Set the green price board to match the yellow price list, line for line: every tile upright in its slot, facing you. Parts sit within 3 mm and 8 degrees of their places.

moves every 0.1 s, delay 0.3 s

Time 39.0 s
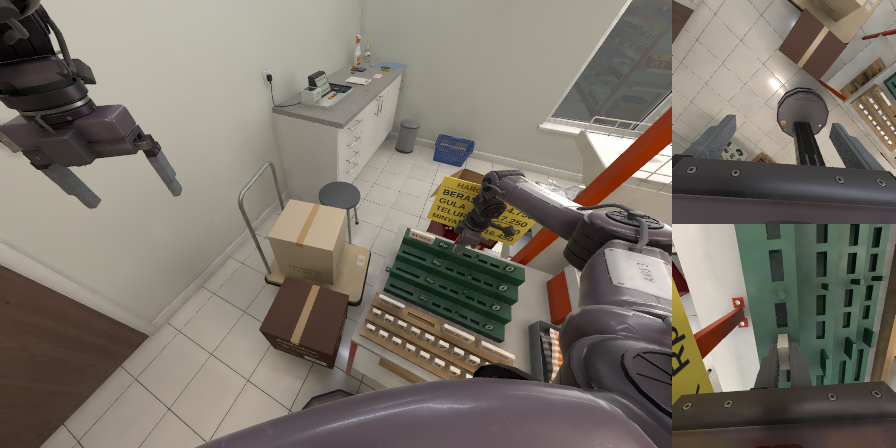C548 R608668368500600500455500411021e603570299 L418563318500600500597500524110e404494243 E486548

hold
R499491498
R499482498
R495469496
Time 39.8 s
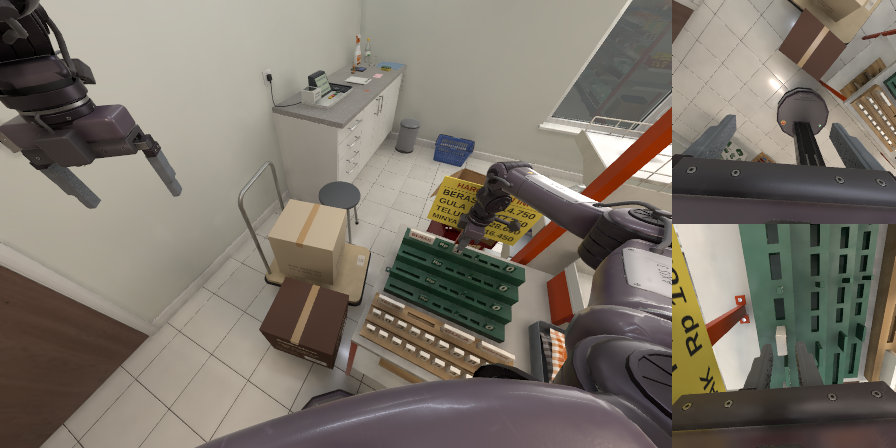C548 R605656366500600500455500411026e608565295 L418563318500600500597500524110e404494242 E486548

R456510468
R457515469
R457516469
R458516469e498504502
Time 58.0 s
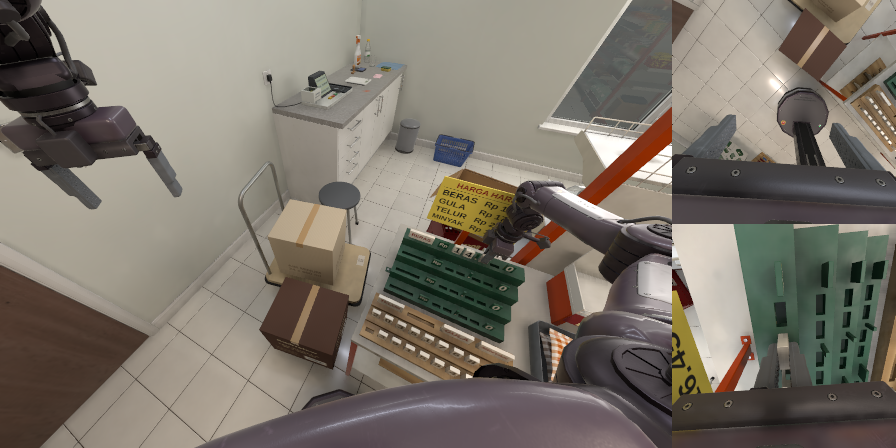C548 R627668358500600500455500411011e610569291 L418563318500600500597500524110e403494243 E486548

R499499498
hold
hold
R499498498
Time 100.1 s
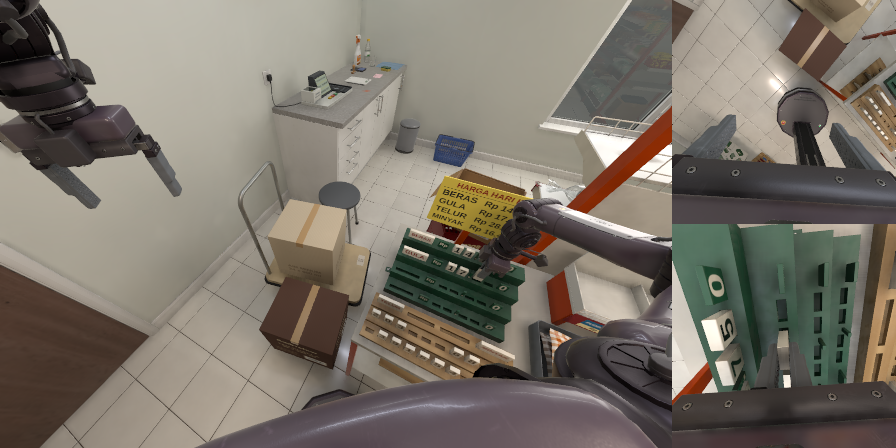C548 R621673345500600500455500411011e617566281 L417563318500600500597500524110e404494243 E486548

hold
R500500499
R500501498
R499503498
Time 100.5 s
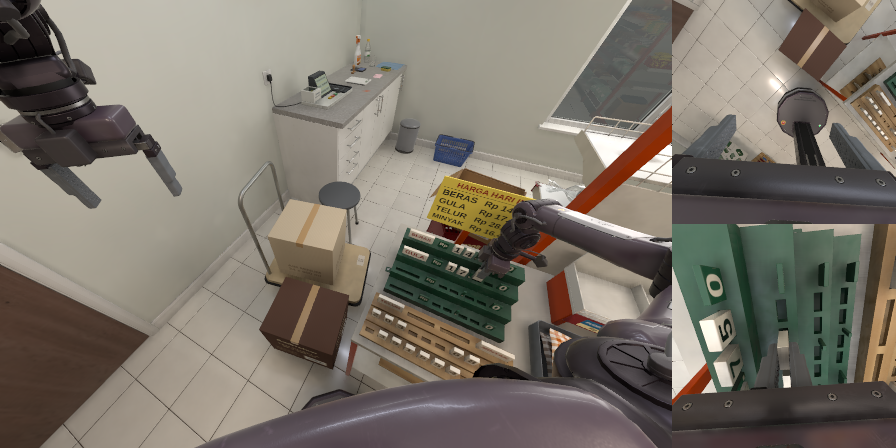C548 R621673345500600500455500411011e617566281 L418563318500600500597500524110e404494243 E486548

R499505499
R499505499
R499504499
R499504499
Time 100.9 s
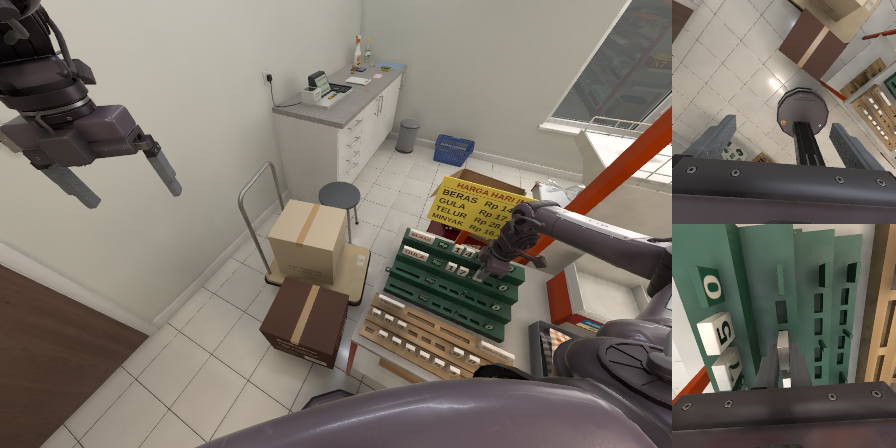C548 R621675345500600500454500411011e617567282 L418563318500600500597500524110e404494243 E486548

R499504499
R499504499e496500506
Re497499505
hold
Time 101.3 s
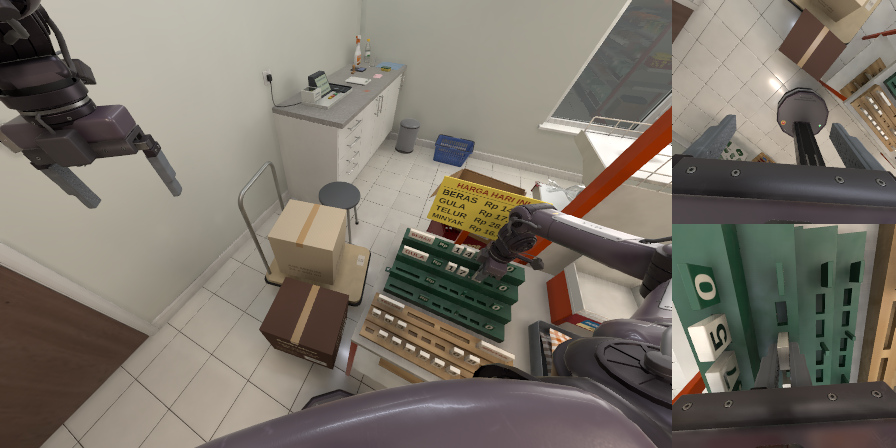C548 R621677346500600500455500411011e616568283 L418563318500600500597500524110e404494243 E486548

hold
hold
R499499499501500500515
hold
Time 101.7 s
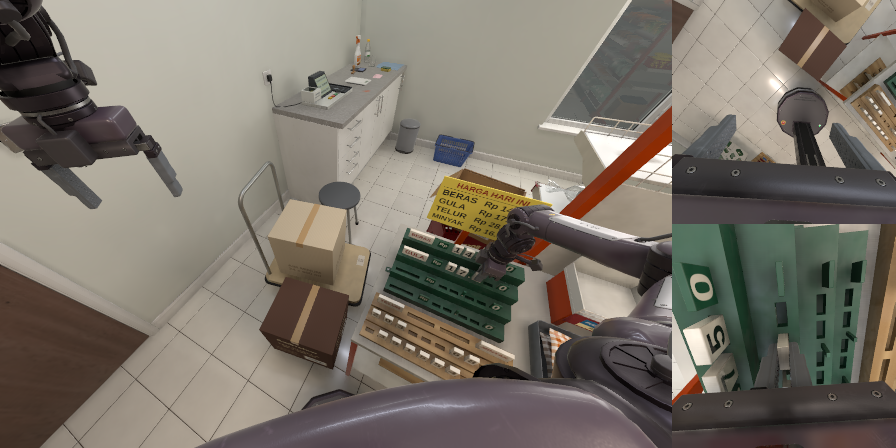C548 R621678346500600500455500411011e616567283 L418563318500600500597500524110e404494243 E486548

hold
R499499499500500500500
hold
hold
R500495498
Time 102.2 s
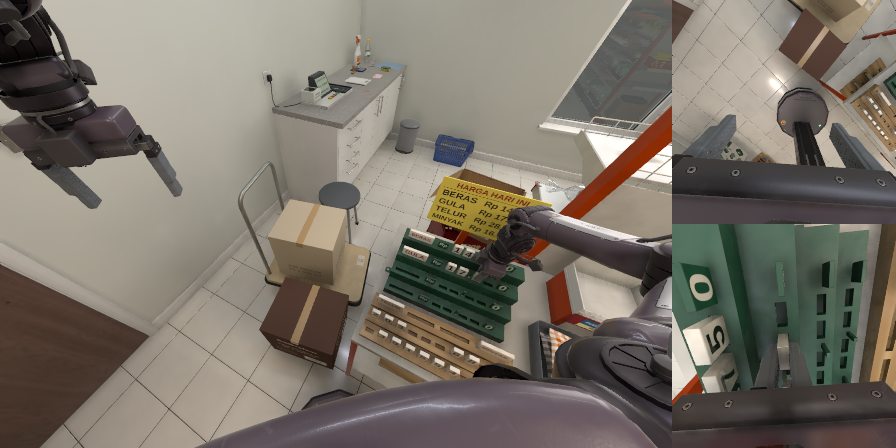C548 R621678346500600500455500411026e616567283 L418563318500600500597500524110e404494243 E486548

R500486498
R498475496
R493462492
R484461484
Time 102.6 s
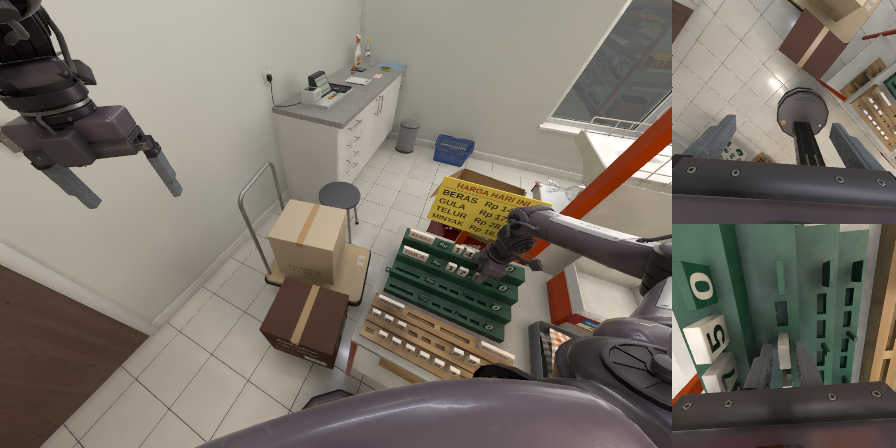C548 R621677345500600500455500411026e617566282 L418563318500600500597500524110e404494243 E486548

R472476472
R464493463
R462506460
R462512461
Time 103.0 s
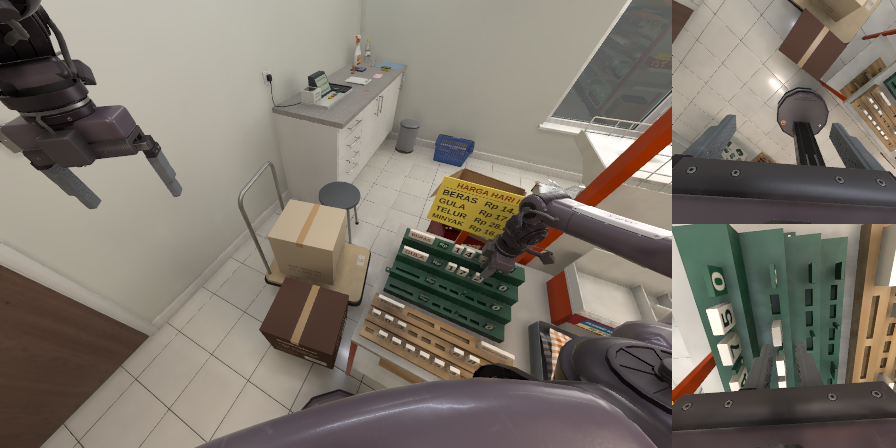C548 R614662339500600501455501411026e622558273 L417563318500600500597500524110e403494243 E486548

R461514463
R462515462
R462515461
R462515461
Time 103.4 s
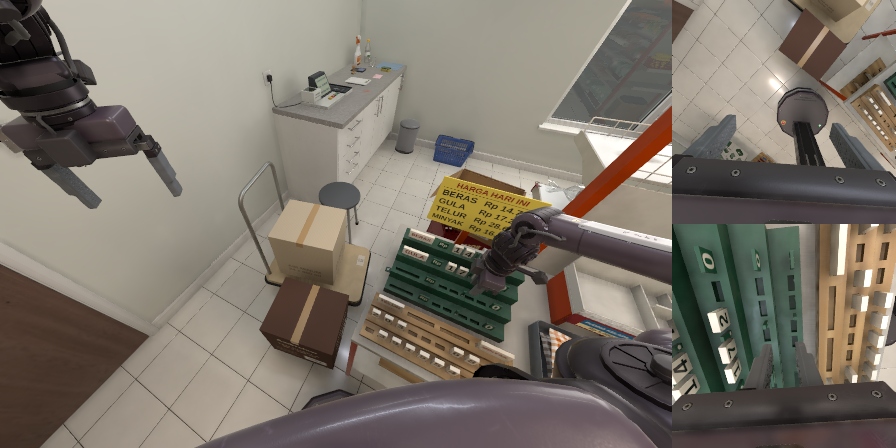C548 R598667323500600500455500411026e624555267 L418563319500600500597500524110e404494243 E486548

R462514462
R463516462
R463519464
R467526467
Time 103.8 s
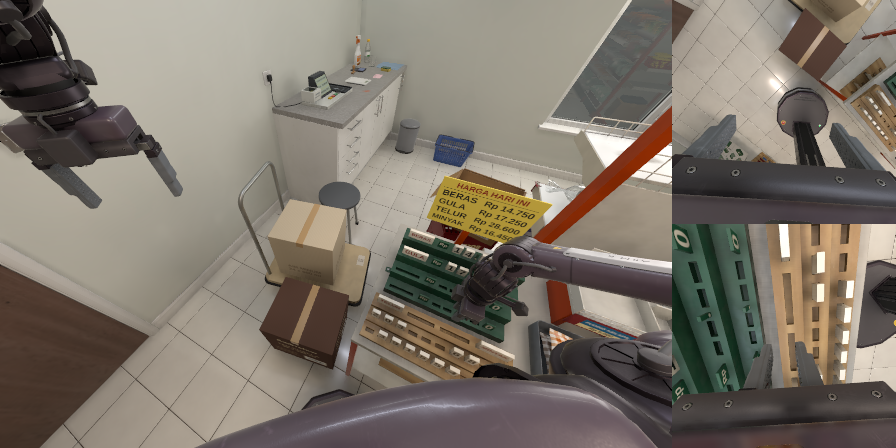C548 R583673308500600500454500411026e624556267 L418563319500600500597500524110e404494243 E486548

R476536475
R485541485e488528520
R493539493
R498531498
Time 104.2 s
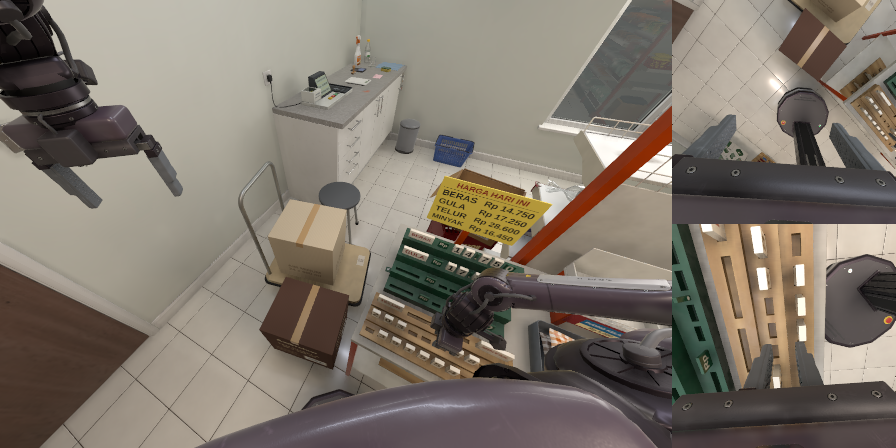C548 R568683293500600500454500411026e621565274 L418563319500600500597500524110e404494244 E486548

R500521498
R500511499
R500504499
hold
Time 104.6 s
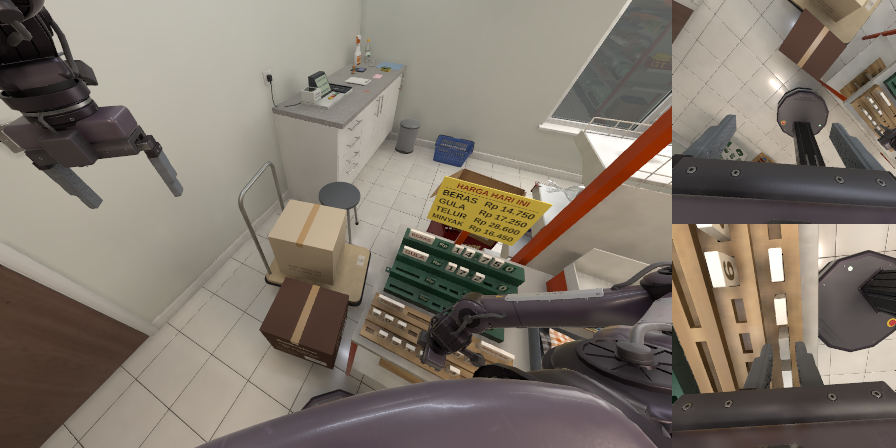C548 R566699291500600500455500411026e617574278 L418563319500600500597500524110e404494243 E486548

hold
R499499499500500500474
hold
hold
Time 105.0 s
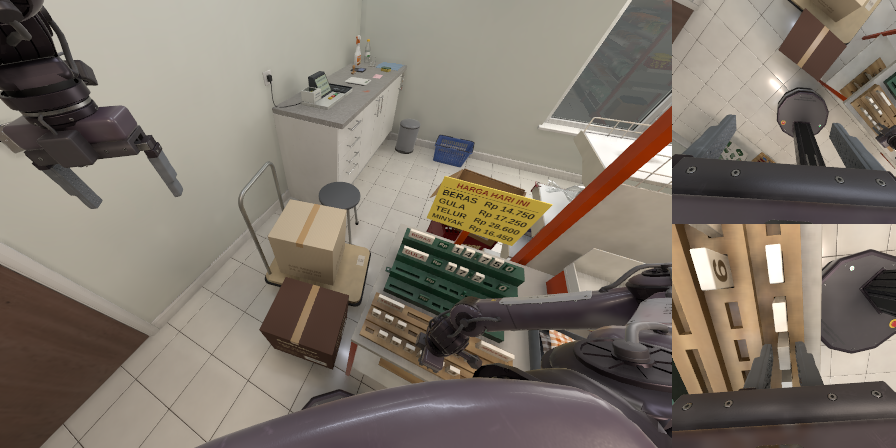C548 R566701291500600500454500411026e617575279 L418563319500600500597500524110e404494243 E486548

hold
R500499499
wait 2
R500492499
R500483499
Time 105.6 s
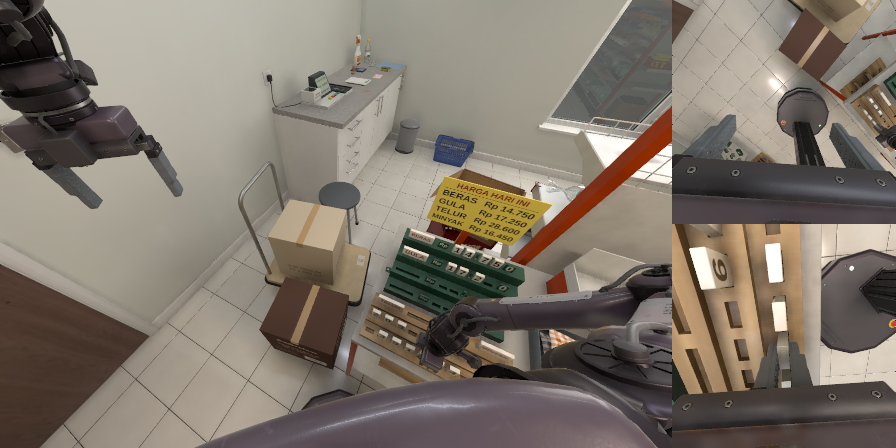C548 R566701291500600500455500411011e617575279 L418563319500600500597500524110e404494243 E486548

R503470502
R507460505
R517462512
R527470521
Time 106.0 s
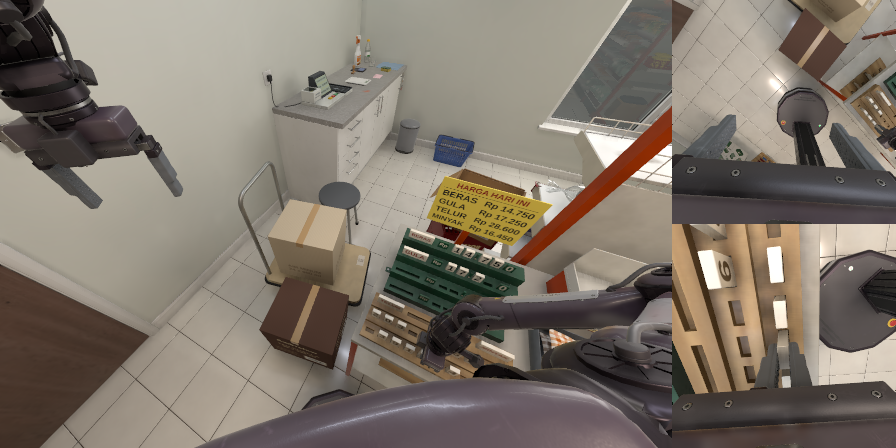C548 R566696291500600500455500411011e619570276 L418563319500600500597500524110e404494243 E486548

R534476526
R536479528
R536480528
R536480528
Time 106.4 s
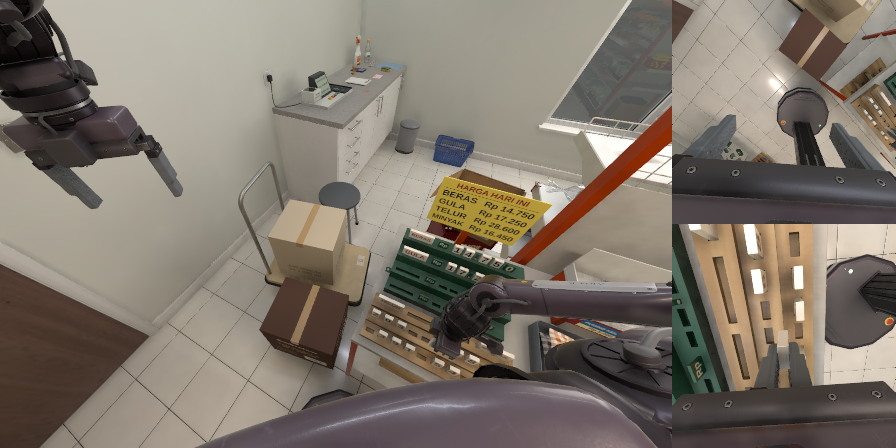C548 R575681298500600500455500411011e623559269 L418563319500600500597500524110e404494244 E486548

R536480527
R535480527
R535480527
R536480528
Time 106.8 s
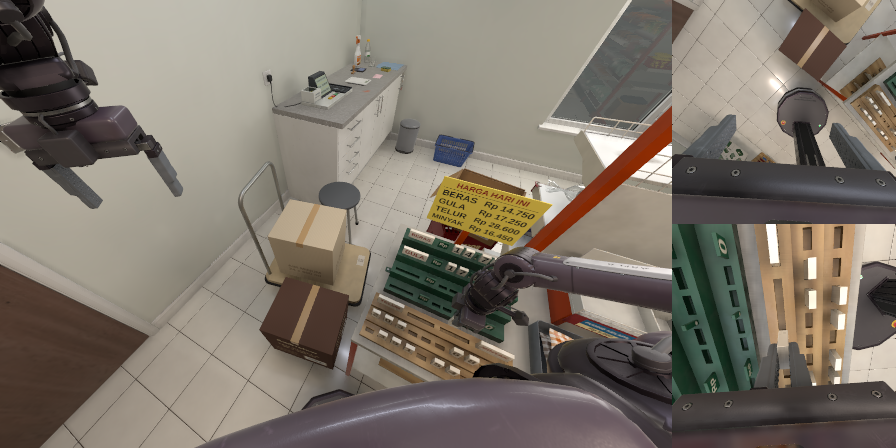C548 R593671313499600500455500411011e624553264 L418563319500600500597500524110e404494243 E486548

R536480528
R535481528
R535483528
R536488528
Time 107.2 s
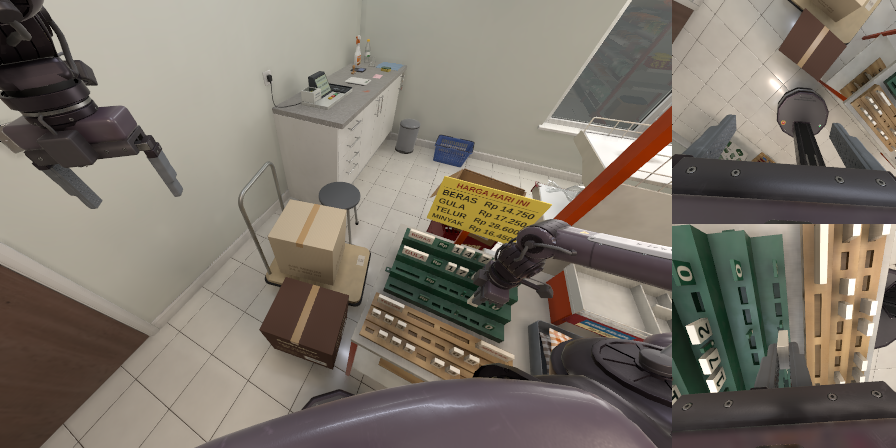C548 R607664324499600500454500411011e624553264 L418563319500600500597500524110e404494243 E486548

R533502525
R527519521
R516528513
R506530504
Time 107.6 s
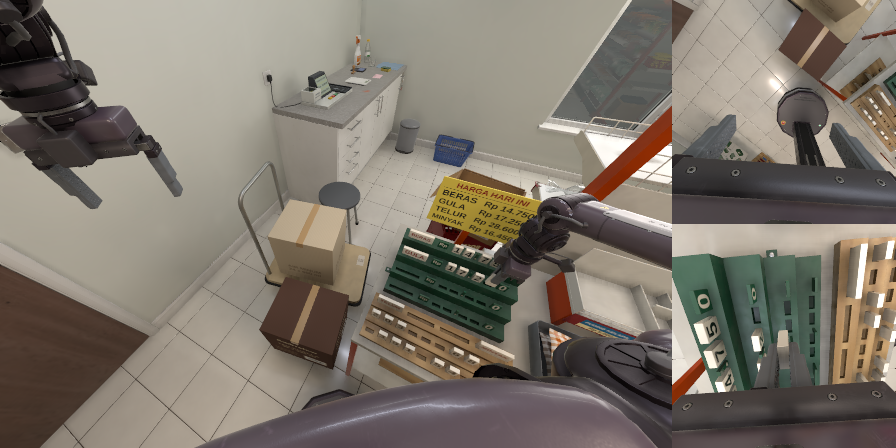C548 R623658337499600500454500411011e623557271 L418563319500600500597500524110e404494243 E486548

R501524498
R499514497e496504508
R499505498
R499500499
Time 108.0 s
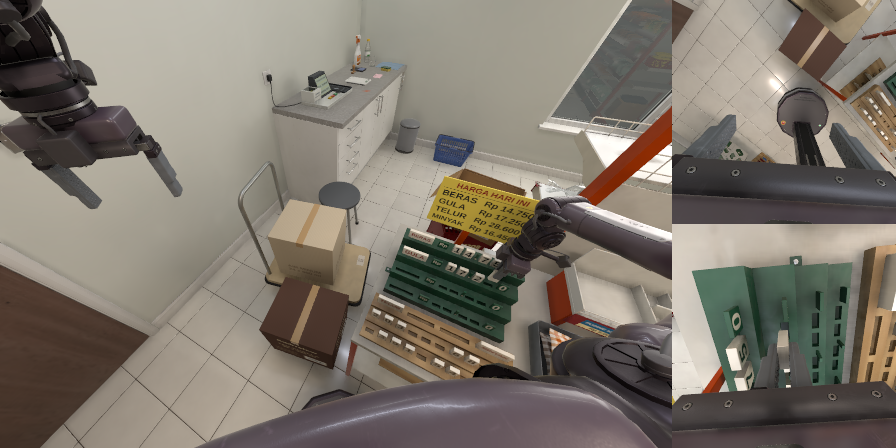C548 R629672341500600500455500411011e619564277 L417563318500600500597500524110e403494243 E486548

hold
hold
R499499499
R498500499
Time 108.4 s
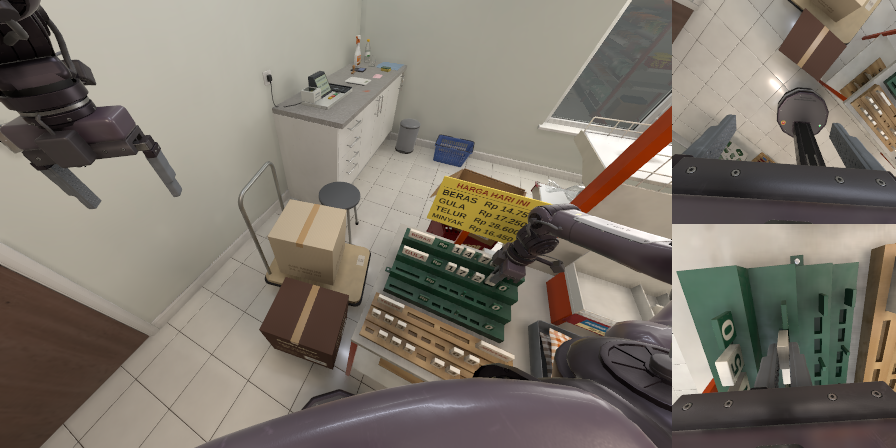C548 R630673341500600500455500411011e619564278 L417563318500600500597500524110e404494243 E486548

R498501499
R499502499
R499503499
R499504498
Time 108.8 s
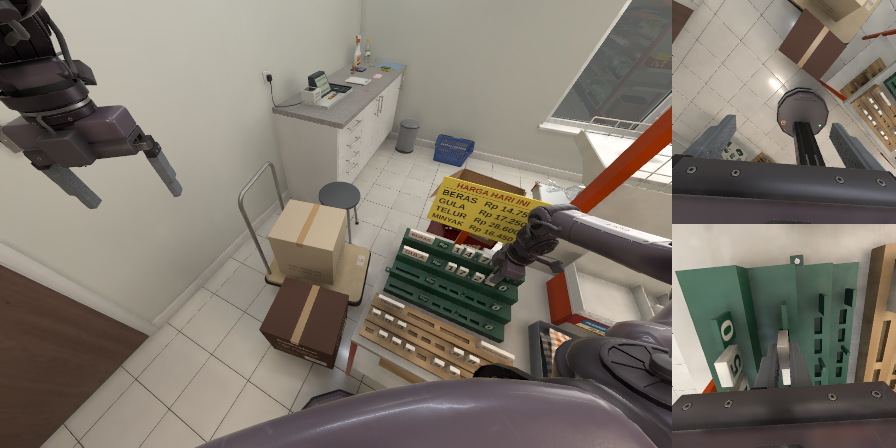C548 R629674341500600500455500411011e619564279 L417563318500600500597500524110e403494243 E486548

R499505498
R499506498
R499509498
R499511499
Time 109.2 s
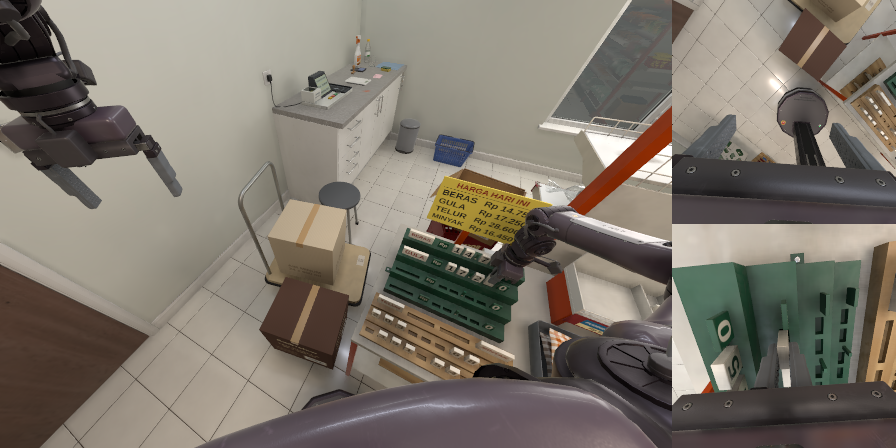C548 R629675342500600500454500411011e619565279 L418563318500600500597500524110e404494243 E486548

hold
R499499499
hold
hold
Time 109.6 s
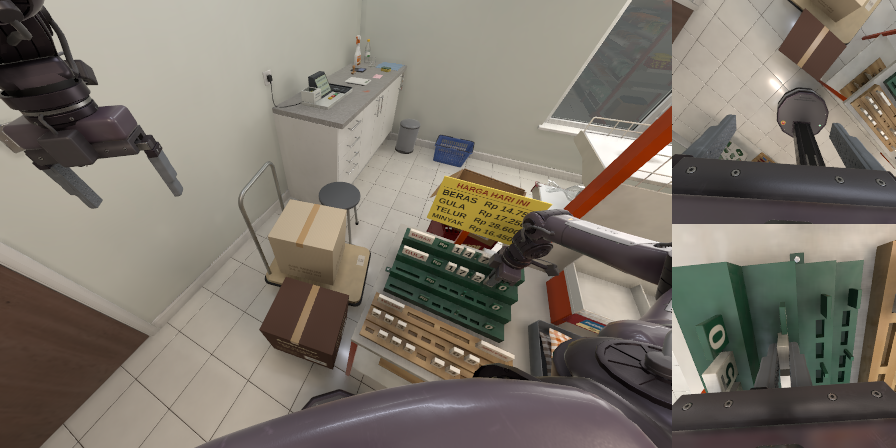C548 R629678341499600499454499411011e617566280 L418563319500600500597500524110e404494243 E486548

R499499499500500500515
hold
hold
hold
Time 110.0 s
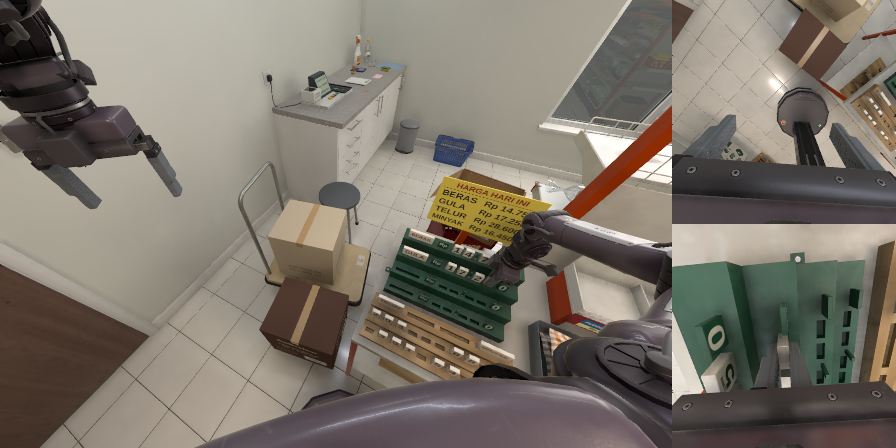C548 R629678341500600500454500411011e618566281 L417563319500600500597500524110e404494243 E486548

hold
hold
hold
R500493498
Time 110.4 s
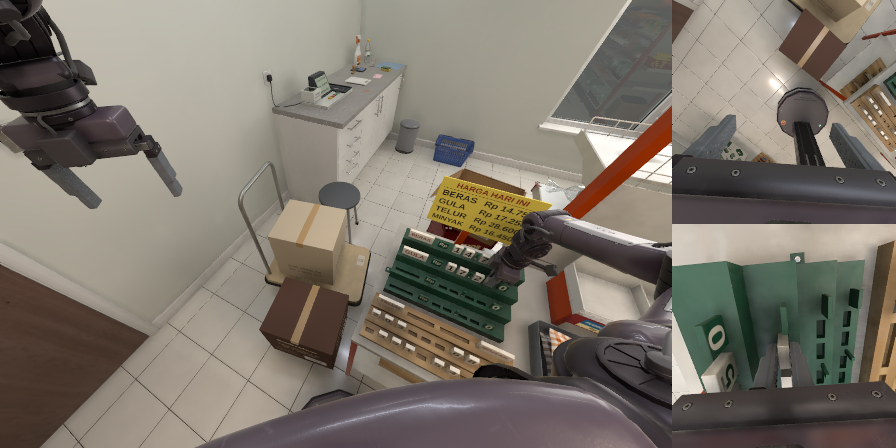C548 R629678341500600500455500411026e618566280 L417563318500600500597500524110e404494243 E486548

R500483498
R494471498
R484462497
R470469495
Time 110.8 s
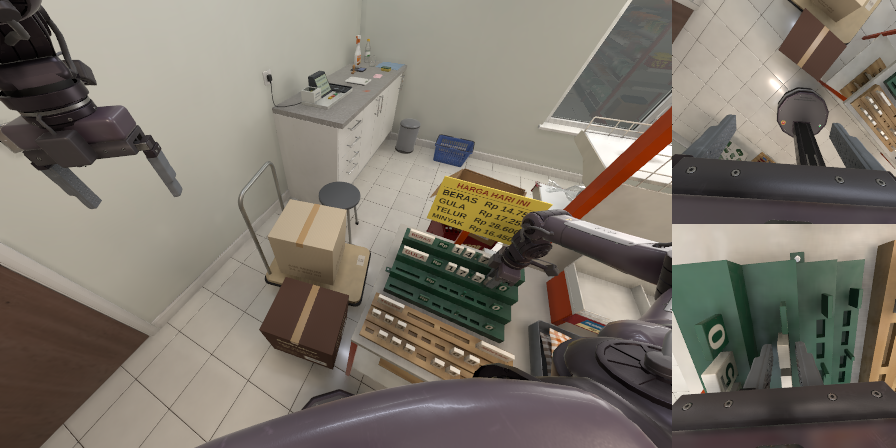C548 R629676341500600500455500411026e618565279 L417563318500600500597500524110e404494243 E486548

R455486492
R446501492
R445508492
R446510492
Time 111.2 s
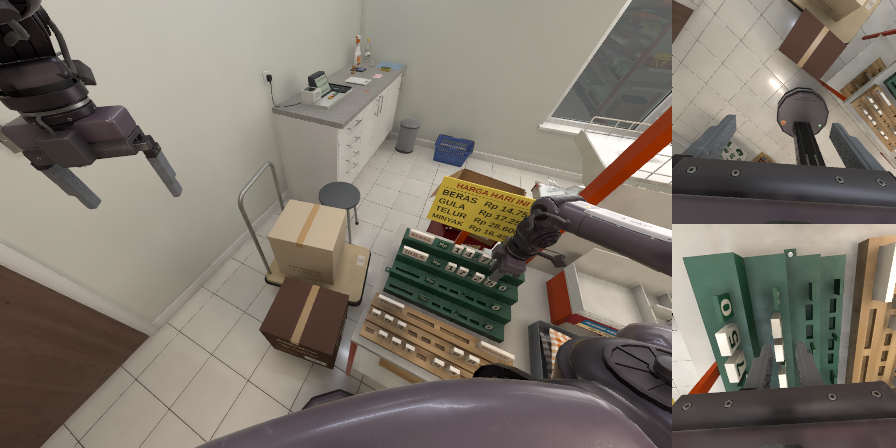C548 R620664340500600500454500411026e621559274 L417563318500600500597500524110e403494243 E486548

R447510491
R446510491
R446510491
R446510491
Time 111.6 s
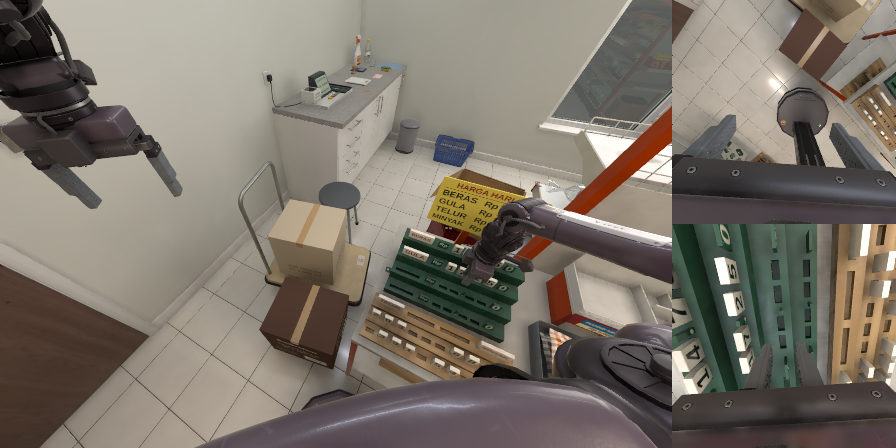C548 R596667337500600500454500411026e620562277 L418563319500600500597500524110e404494243 E486548

R446510492e484516523
R446511492e481516525
R447512493
R451519493
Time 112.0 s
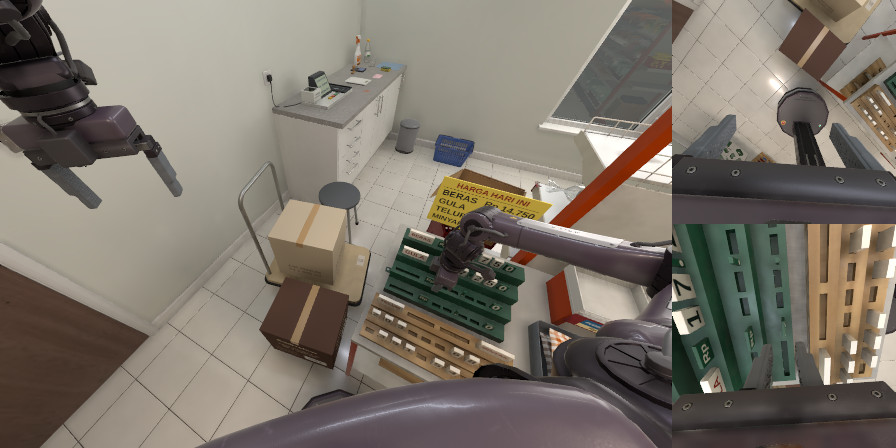C548 R573672333500600500454500411026e615569285 L418563318500600500597500524110e404494243 E486548

R458529493
R472534494
R489534497
R498527499
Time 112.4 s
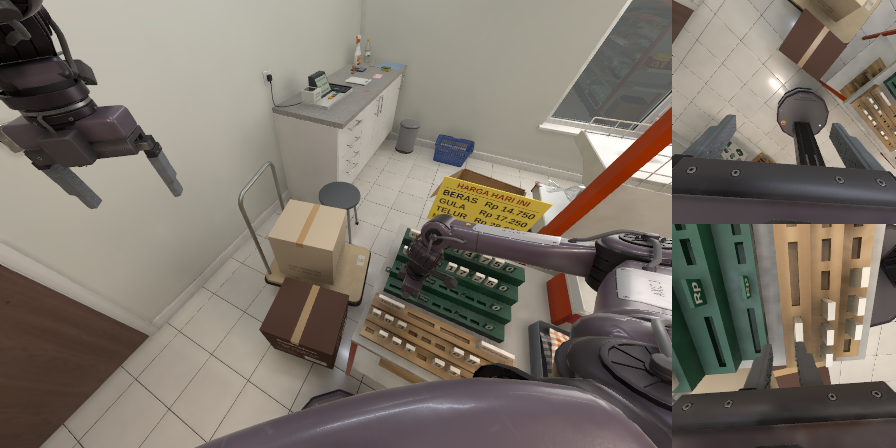C548 R549682330500600500454500411026e605579295 L418563318500600500597500524110e404494243 E486548

R501518499
R501509499
hold
R499499499
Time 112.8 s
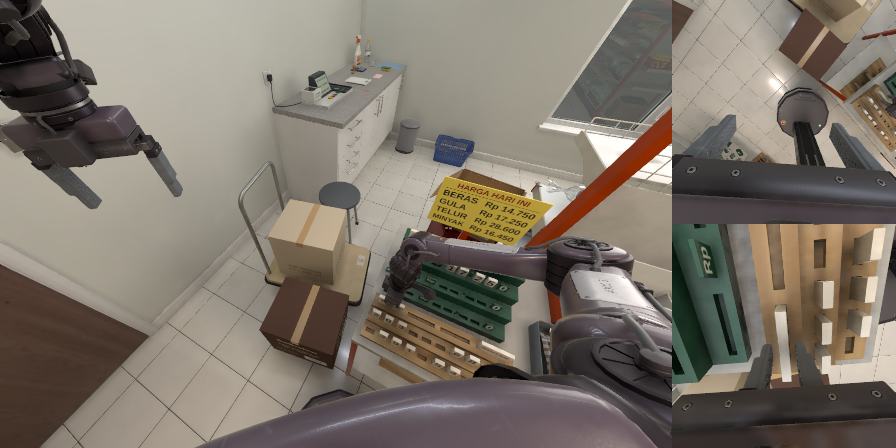C548 R546693330500600500454500411026e600585296 L418563318500600500597500524110e404494243 E486548

hold
R500499499500500500474
hold
hold
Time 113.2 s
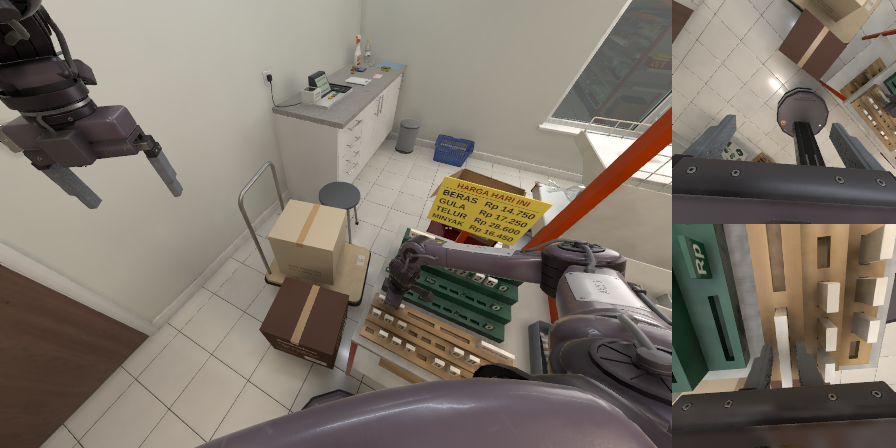C548 R546695330500600500455500411026e600585296 L418563318500600500597500524110e404494243 E486548

hold
hold
hold
hold
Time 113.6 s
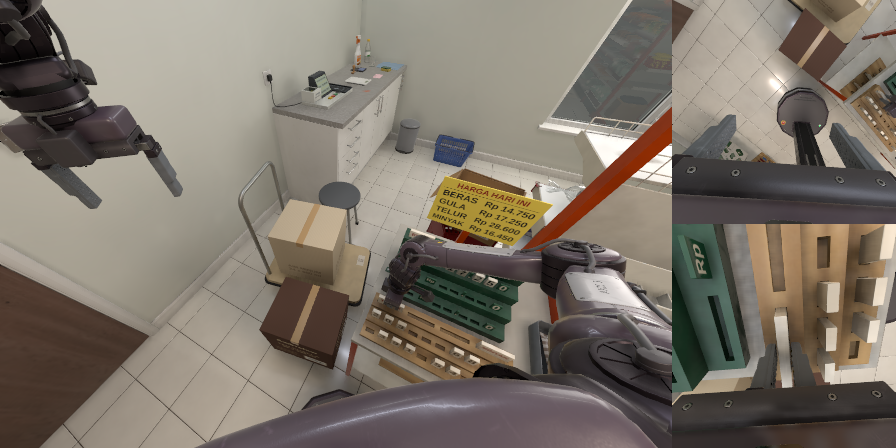C548 R546695330500600500455500411011e600585296 L418563318500600500597500524110e404494243 E486548

R499494499
R499486499
R501475501
R504464503
R509463511501500501500
